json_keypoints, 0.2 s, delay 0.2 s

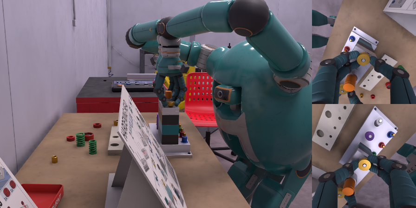R 364 -66 184, -1 -1 -100, -94 -33 1, 18, tips 0 -19 144, 12 15 145, -12 17 145. L 401 36 183, -1 0 -100, 99 14 -1, 18, tips 0 19 144, 12 -18 146, -12 -15 145. Base. Camera 876 960 414, -41 -89 -22, -91 41 1
{"right": {"points": [364.9, -65.7, 304.2, 381.8, -60.2, 184.1, 346.1, -72.7, 184.4], "thumb": [0.0, -18.6, 144.0], "index": [11.5, 15.4, 145.1], "middle": [-11.5, 17.1, 145.4]}, "left": {"points": [402.5, 36.4, 303.2, 420.4, 38.5, 183.0, 382.4, 33.1, 183.4], "thumb": [0.0, 18.9, 144.4], "index": [11.5, -18.1, 145.9], "middle": [-11.5, -14.9, 145.3]}, "base": [0.0, 0.0, 0.000]}

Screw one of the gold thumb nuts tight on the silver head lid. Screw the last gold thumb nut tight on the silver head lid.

{"right": {"points": [364.4, -66.8, 304.4, 373.3, -72.8, 184.4, 353.4, -60.9, 184.5], "thumb": [0.0, -0.2, 137.1], "index": [11.5, 2.5, 140.4], "middle": [-11.5, 2.5, 140.6]}, "left": {"points": [402.3, 35.9, 303.5, 409.9, 28.0, 183.4, 392.2, 44.0, 183.6], "thumb": [0.0, 5.0, 139.6], "index": [11.5, -8.0, 142.8], "middle": [-11.5, -6.1, 142.8]}, "base": [0.0, 0.1, 0.000]}
